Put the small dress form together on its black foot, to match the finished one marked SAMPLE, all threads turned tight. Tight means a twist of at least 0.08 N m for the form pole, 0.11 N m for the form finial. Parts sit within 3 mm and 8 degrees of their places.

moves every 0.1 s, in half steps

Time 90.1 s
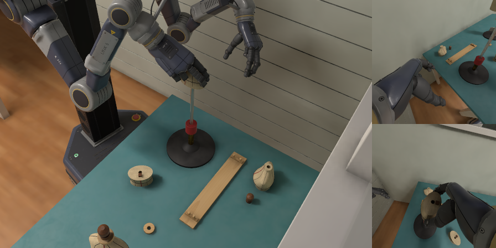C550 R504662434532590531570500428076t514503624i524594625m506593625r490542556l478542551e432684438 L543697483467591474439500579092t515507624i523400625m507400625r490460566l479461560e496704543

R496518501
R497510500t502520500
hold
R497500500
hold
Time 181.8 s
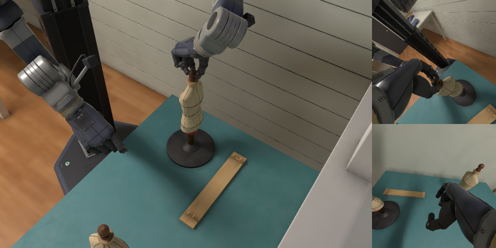C550 R459678389534591525558500419030t516516607i516578608m506544574r490540566l478540559e407687448 L506662434500600500564500423015t516469624i524442625m506438626r490458556l478458551e533605485

L494496498t500502500i500498500m500498500
Lt500503500i500497500m500497500
Lt500504500i500497500m500496500
L497498501500496500500i500497500e498494499
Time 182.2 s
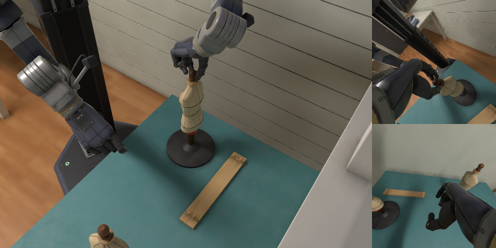C550 R459678389534591525558500419030t516516607i516578608m506544574r490540566l478540559e407687448 L505662434500600500564500424022t516473624i524438626m506435626r490458556l478458551e532604485

L499498502500460500500t500501500e507492526
L499500502501416498500t500499500i500498500m500499500r500500501l500500501
L498500503500394500500t499499500i500496500r500500503
L498500503500390500500t499500500r500501503l501502505e525528600
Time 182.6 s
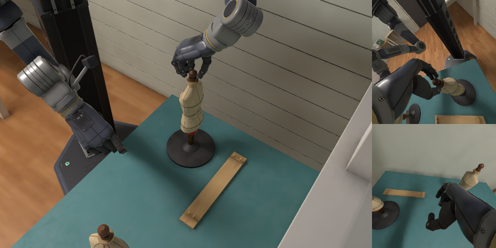C550 R459678389534591525558500419030t516516607i516578608m506544574r490540566l478540559e407687448 L505662434500600500597500475025t516473624i524434626m506433626r490458558l478458552e536604496

L499498502500388500500r500502507l500501503
L497498501499388502500l501503504e508522608
L497496501497390501500m501500500r500500504l501502503
L496496502498392499500r500500502l501501504e488490599
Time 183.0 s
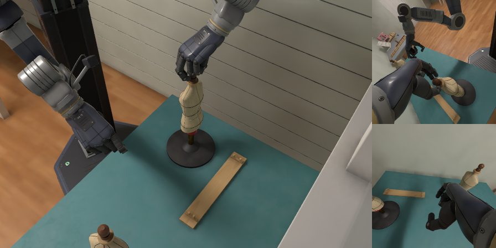C550 R459678389534591525558500419030t516516607i516578608m506544574r490540566l478540559e407687448 L506662434500600501589500546026t515473624i524432626m506433626r490460564l479462557e538607519

L494496501500400500500r500500502e485488578
L496498499499410502500e486496558
L497500501498416499500e489498543
L497498501498420499500e493498526
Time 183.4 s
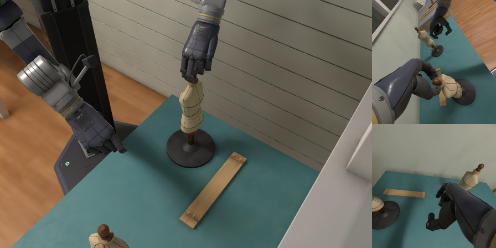C550 R459678389534591525558500419030t516516607i516578608m506544574r490540566l478540559e407687448 L506662434500600501531499595026t515473624i524432626m507433626r490460566l479461559e535605532

L496496499498422499500e498500506
L496498499500424500500e506508487
L496498499500422500500e515524467
L496498499500420500500e521540442
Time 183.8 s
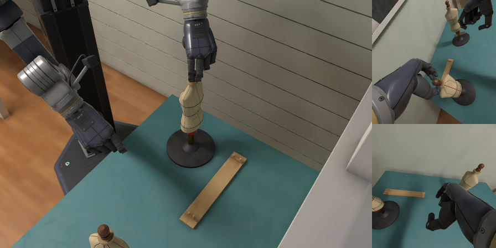C550 R459678389534591525558500419030t516516607i516578608m506544574r490540566l478540559e407687448 L505662434500600500474500596026t515473624i524432626m507433626r490460566l479461559e536608531

L498498499500414500500e524552413
L498498499500404500500
L497500501501396498500
L497500501504390498500e486450357
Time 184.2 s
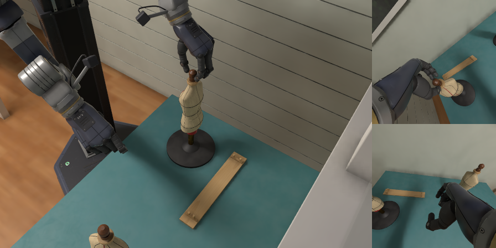C550 R459678389534591524558500419030t516516607i516578608m506544574r490540566l478540559e407687448 L505662434499600499416499554026t515473624i524432626m507433626r490460566l479461559e539612509

L496498499502414497500e477440392
L497496501502458497500
hold
hold
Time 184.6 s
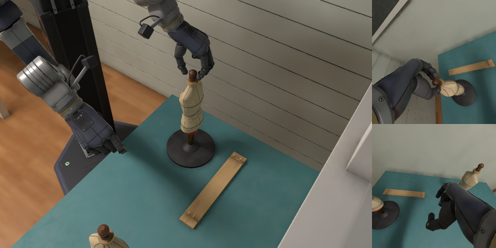C550 R459678389534591525558500419030t516516607i516578608m506544574r490540566l478540559e407687448 L505662434500600500404500528026t515473624i524432626m507433626r490460566l479461559e536604495

L499498502500500500500
L497498501
hold
L497500501t500496500i500506500m500506500
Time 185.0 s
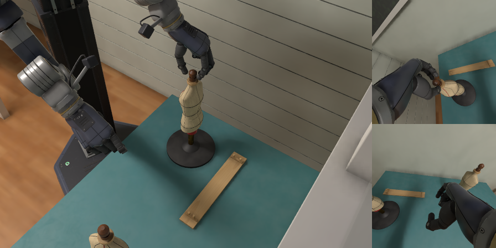C550 R459678389534591525558500419030t516516607i516578608m506544574r490540566l478540559e407687448 L505661434500600500404500528026t515473624i524432626m507433626r490460566l479461559e536604495

hold
L499502502i500506500m500506500
Lt500496500i500506499m500501499
Lt500501500i500506499
Lt500499500i500501500m500502500
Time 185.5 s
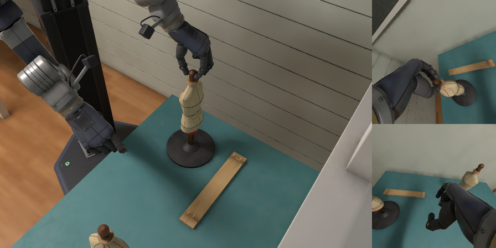C550 R459678389534591525558500419030t516516607i516578608m506544574r490540566l478540559e407687448 L506662434500600500404500528017t515471625i524440626m507438625r490460566l479461559e536604495

L496500502500524500500t500493498i499503499m499506499r500500499l500500499
L496500502500566500500t501487496i499505498m499507497r500500497l501500497e517526576
L496500502500594500500
L498498503500600500500t501487496i499506498m500507497r500500497l501499497
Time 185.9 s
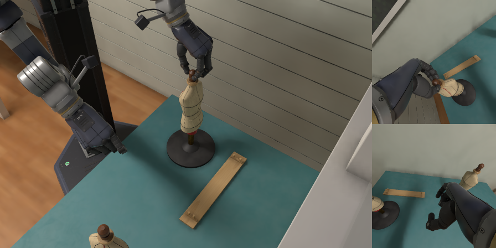C550 R459678389534591525559500419030t516516607i516578608m506544574r490540566l478540559e407687448 L505662434500600501424499564014t516469624i524441625m506439625r490460563l479461557e538609509

L499498502500598500500t501485496i498507498m500508497r500500497l501499497
L497498501497592501500t500485495i498508497m500509497
L497498501497588501500r500500497l500500498
L498498499499586502500m500508497l500500498
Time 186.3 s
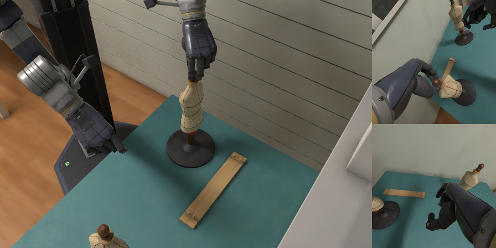C550 R459678389534591525558500419030t516516607i516578608m506544574r490540566l478540559e407687448 L505662434500600500483500599014t516469624i524441625m506440625r490460560l479460554e537619529

L498498499500584500500r500499497l500500498e496540514
L498498499500584500500e501532498
L498498499500590500500e506526473
L498498499499594502500t499484495r500499498l500499499
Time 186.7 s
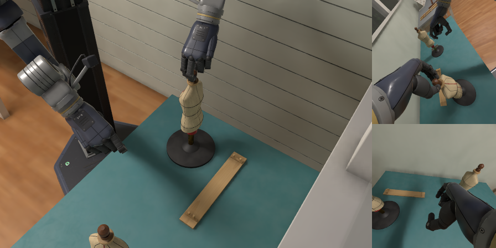C550 R459678389534591524558500419030t516516607i516578608m506544574r490540566l478540559e407687448 L505662434500600500546499589014t517469624i524441625m506440625r490459558l479460552e537626529

L498498499500600500500e510524433
L498498499500606500500
L498498499500610500500t498484495r499499499l500499499e506500399
L497498498501612498500
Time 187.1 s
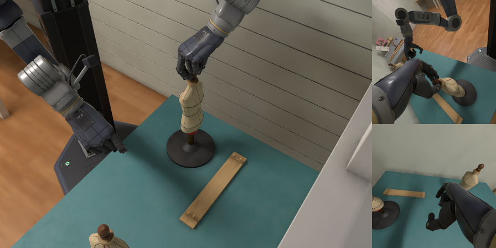C550 R459678389534591524558500419030t516516607i516578608m506544574r490540566l478540559e407687448 L505662434500600499595501531014t517469624i524441625m506440625r490458556l478459551e539630512

L497498498501612498500e496460390
L497500498503612499500e491422401
L496500499501610498500e480398406
L496498499501610498500e469396413
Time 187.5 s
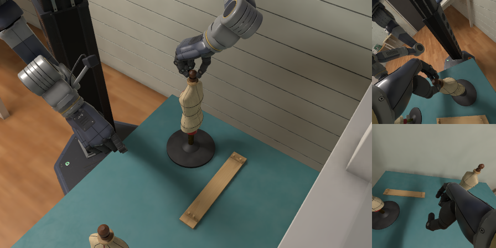C550 R459678389534591524558500419030t516516607i516578608m506544574r490540566l478540559e407687448 L505662434499600499587500450014t517469624i524441625m506440625r489458556l478459551e536616492

L497498498501578498500e469424437
L497498498501534498500
L496498499
Lt497485495r500499500
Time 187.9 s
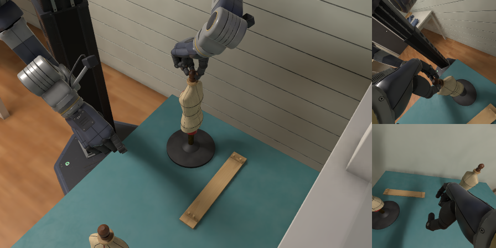C550 R459678389534591524558500419030t516516607i516578608m506544574r490540566l478540559e407687448 L506662434499600500564500423014t517469624i524440625m506440625r489457556l478459551e533607485

hold
Le496490495
Le493476493
Le490468493
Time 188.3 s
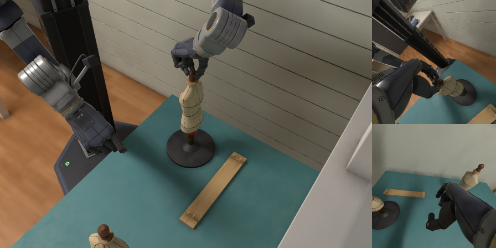C550 R459678389534591524558500419030t516516607i516578608m506544574r490540566l478540559e407687448 L506662434499600500564500423014t516469624i524440625m506440625r490457556l478459551e532604484

Lt498492498i499505499m500505498e490472493
L494496498t500499500i500501500m500501500
Lt500501500i500499500m500499500
Lt500502500i500497500m500497500
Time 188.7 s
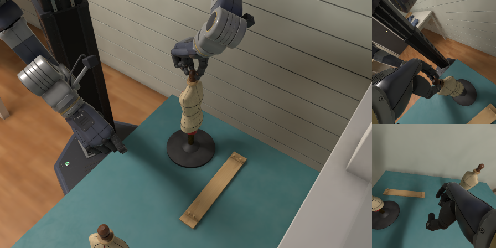C550 R459678389534591525558500419030t516516607i516578608m506544574r490540566l478540559e407687448 L505662434499600500564500423016t517470624i525439626m507438626r490457556l478459551e531600484

Lt500503500i500496500m500496500
Lt500503500m500496500
L499498502501478498500t500502500
L499500502501436498500i500497500m500497500r500501502l500501501
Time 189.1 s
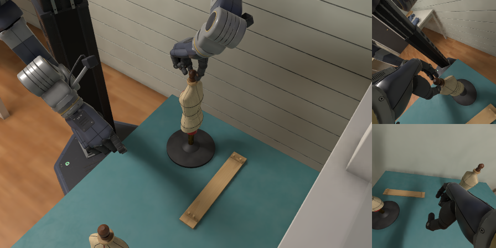C550 R459678389534591525558500419030t516516607i516578608m506544574r490540566l478540559e407687448 L505662433500600500569500427023t516473624i525435626m507434626r490457556l478459551e532600485

L498500503500404500500t499500500i499498500r500502503l500501503e530526575
L499500504499392502500r500502507l501502506e532536595
L499498504500388500500r500500505e525536605
L498498503500388500500t499501500r500501503l501500502
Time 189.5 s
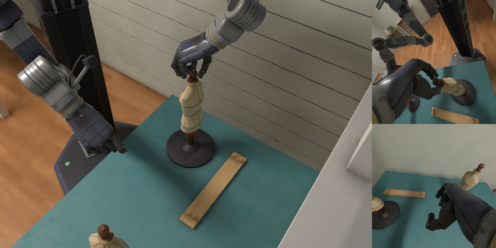C550 R459678389534591525559500419030t516516607i516578608m506544574r490540566l478540559e407687448 L505662434500600501600500496025t516473624i524433626m507432626r490459562l478461556e538606504

L497498501500390500500m500501499r500500502l500500502e503512605
L497498501498390499500r500500502
L497498501497394501500i500499500r500500502e486492591
L496498502497404501500r500500502l501500502e484494568
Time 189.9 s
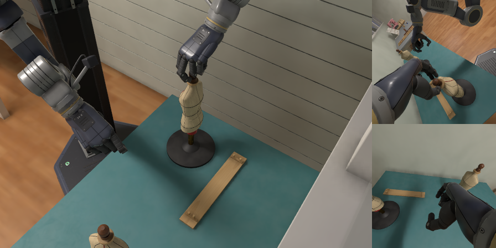C550 R459678389534591525558500419030t516516607i516578608m506544574r490540566l478540559e407687448 L505662434500600501571499570026t515474624i524433626m507433625r490459564l478461558e537606526

L496498502500414500500e487494549
L497498501500420500500r500501501e490494530
L496498499498424499500e495496516
L494498501500426500500e502500501
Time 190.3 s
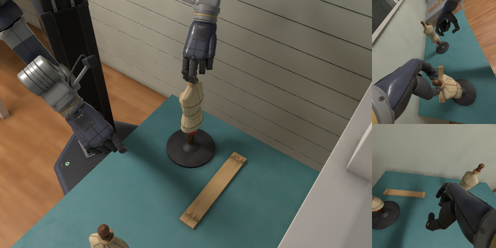C550 R459678389534591525558500419030t516516607i516578608m506544574r490540566l478540559e407687448 L505662434500600500518500598026t515474624i524432626m507433625r490460566l479461559e534605533

L497498501500424500500e510516480
L498498499500422500500e518534457
L498498499500420500500e522546433
L498498499500412500500e517524404
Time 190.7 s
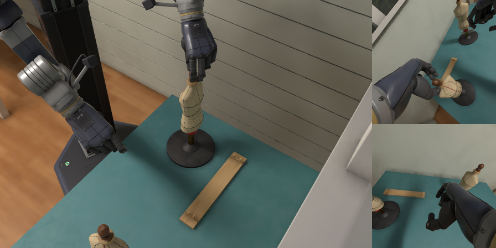C550 R459678389534591524558500419030t516516607i516578608m506544574r490540566l478540559e407687448 L505662434499600500461500592026t515474624i524432626m507433625r490460566l479461559e537611525

L497500501501402498500
L497500501501396498500
L497498501501394498500e484462368
L497498501504426498500
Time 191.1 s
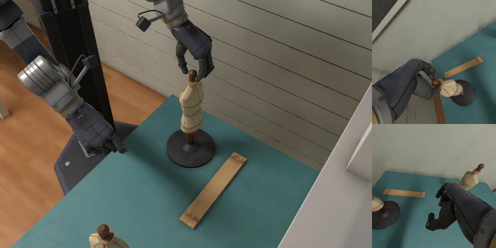C550 R459679389534591524558500419030t516516607i516578608m506544574r490540566l478540559e407687448 L505662434499600499408500540026t515474624i524432626m507433625r490460566l479461559e537607499

L496498502504470498500
hold
L499498504
Lt500498500i500504499m500502500
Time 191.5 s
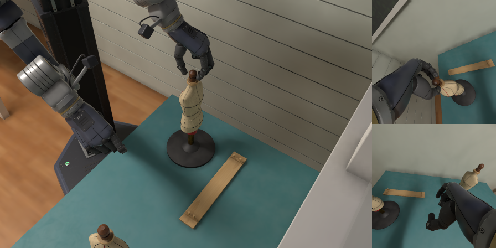C550 R459678389534591525558500419030t516516607i516578608m506544574r490540566l478540559e407687448 L505662434500600500404500528026t515474624i524432626m507433625r490460566l479461559e536606494

L497500501t500496500i500506499m500504500e497490498
L497502501t500496500i500505500e497484501
Lt500496500i500504500m500504500e497488501
Lt500496500i500504500m500504500
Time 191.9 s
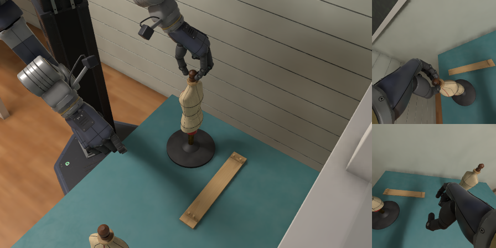C550 R459679389534591525558500419030t516516607i516578608m506544574r490540566l478540559e407687448 L505662434500600500404500528018t515470624i524438625m507437625r490460566l479461559e535603494

Li500505500m500499500
Li500501499m500502499
L497500501t501485495i499506498m499508497r500500498l500500499
L497500501500502500500t502476491i498510496m499512495r500500497l500500497
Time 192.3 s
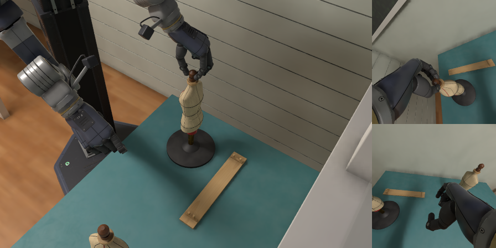C550 R459678389534591525558500419030t516516607i516578608m506544574r490540566l478540559e407687448 L505662434500600500404500528014t515468624i524440625m506438625r490460565l479461559e535603494

L496500502500528500500e511516531
L498500503500560500500i498511496m500512495r500500497l501499497e517532569
L498500503500576500500t502477491i498512496m500513495r500500497e519544591
L498500503497580501500t503474489i497513495m499514494l501499498e512552603
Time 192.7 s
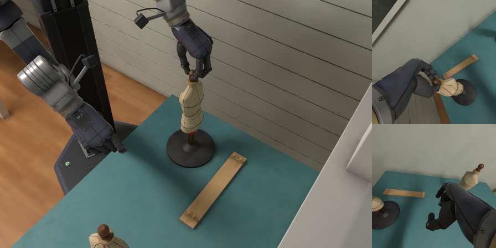C550 R459678389534591525558500419030t516516607i516578608m506544574r490540566l478540559e407687448 L505662434500600501425500567012t516467624i524441625m507438625r490460561l479460555e538609507

L498500503497580501500t503471487i497514494m499516493r500500497l500500498
L498500503500580500500t503469486i497515494l500500498
L498500503500582500500r500499497l500500498
L498498503500580500500t501470486l500499498
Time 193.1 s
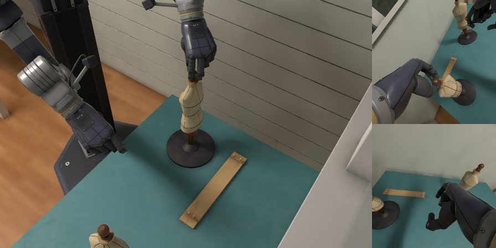C550 R459678389534591525558500419030t516516607i516578608m506544574r490540566l478540559e407687448 L505662434500600500477500597012t517466624i524441625m507439625r490460558l479460553e538619527

L498498503499554502500
hold
L497498501500504500500r500499499l500499499
hold
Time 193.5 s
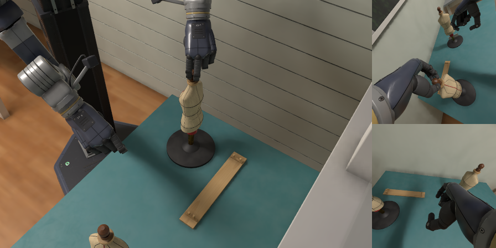C550 R459678389534591525558500419030t516516607i516578608m506544574r490540566l478540559e407687448 L505662434500600500494500600012t517466624i524441625m507439625r490459557l478458551e537623531

L496498502500502500500
L496500502500528500500t500470487r500499499
L499500502502562501500
L499498502502578501500e500532488
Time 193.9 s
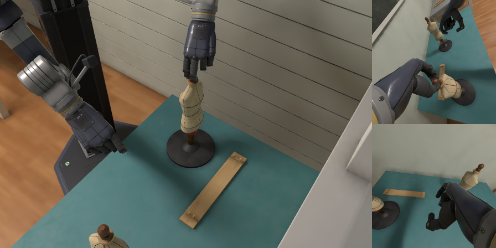C550 R459678389534591525558500419030t516516607i516578608m506544574r490540566l478540559e407687448 L505662435500600500523500597012t517466624i524441625m507438625r490458556l478458551e536626532

L499500502500580500500
L497498501498556499500
L497498501498524499500
hold
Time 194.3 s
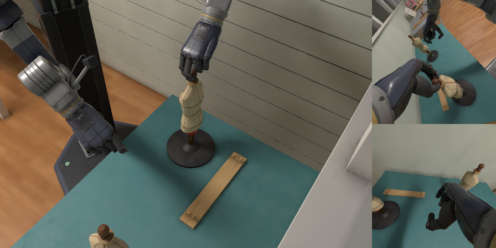C550 R459679389534591525558500419030t516516607i516578608m506544574r490540566l478540559e407687448 L505662435500600500553500585012t517466624i524441625m507439625r490458556l478458551e537631528

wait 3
Lt499470487r499499500
L499498502
hold
hold
L499498502500534500500e504502472
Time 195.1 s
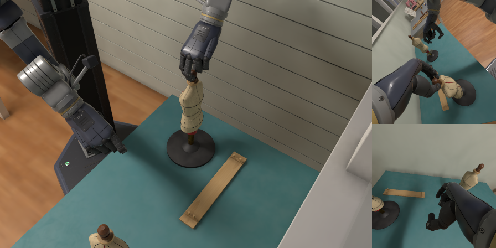C550 R459678389534591525558500419030t516516607i516578608m506544574r490540566l478540559e407687448 L506662435500600500553500585012t517466624i524441625m507439625r490457556l478458551e537631528

L499498502500570500500t498470486
L500498500500584500500
L498498499500578500500e508496426
L497498501500548500500
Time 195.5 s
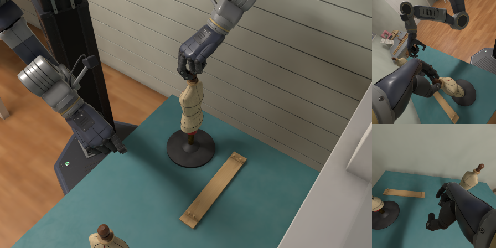C550 R459678389534591525558500419030t516516607i516578608m506544574r490540566l478540559e407687448 L506662434499600500590501544012t518466624i524441625m507439625r490457556l478458551e538632516

L497498501501518498500
hold
Lt496471486
L499498502500504500500
